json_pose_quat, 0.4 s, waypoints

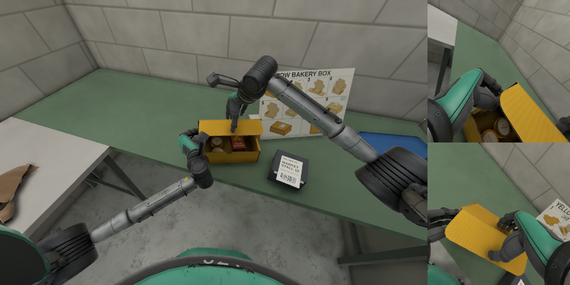R 517 -25 202, -16 9 -98, 98 13 -14, 65, tips 15 7 124, 21 86 125, 4 87 125, -12 87 122, -28 88 109. L 523 99 138, 90 -27 -33, -29 -96 0, 0, tips 15 -37 124, 20 -52 126, 4 -53 125, -12 -48 120, -27 -49 110. Base. Head 4 46. Camera 104 6 568, 65 5 -76, 7 -100 0
{"right": {"position": [0.517, -0.025, 0.202], "rotation": [0.090, -0.659, -0.746, 0.016], "gripper": 0.065, "thumb": [0.015, 0.007, 0.124], "index": [0.021, 0.086, 0.125], "middle": [0.004, 0.087, 0.125], "ring": [-0.012, 0.087, 0.122], "little": [-0.028, 0.088, 0.109]}, "left": {"position": [0.523, 0.099, 0.138], "rotation": [0.083, 0.808, -0.120, 0.571], "gripper": 0.000, "thumb": [0.015, -0.037, 0.124], "index": [0.020, -0.052, 0.126], "middle": [0.004, -0.053, 0.125], "ring": [-0.012, -0.048, 0.120], "little": [-0.027, -0.049, 0.110]}, "base": [0.000, 0.000, 0.000], "head": [0.071, 0.802]}

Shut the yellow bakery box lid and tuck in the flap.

{"right": {"position": [0.517, -0.025, 0.197], "rotation": [0.091, -0.659, -0.746, 0.017], "gripper": 0.063, "thumb": [0.016, 0.008, 0.125], "index": [0.021, 0.087, 0.125], "middle": [0.004, 0.085, 0.126]}, "left": {"position": [0.523, 0.098, 0.135], "rotation": [0.087, 0.811, -0.125, 0.565], "thumb": [0.016, -0.037, 0.124], "index": [0.020, -0.051, 0.126], "middle": [0.004, -0.052, 0.124], "ring": [-0.012, -0.048, 0.119]}, "head": [0.069, 0.802]}
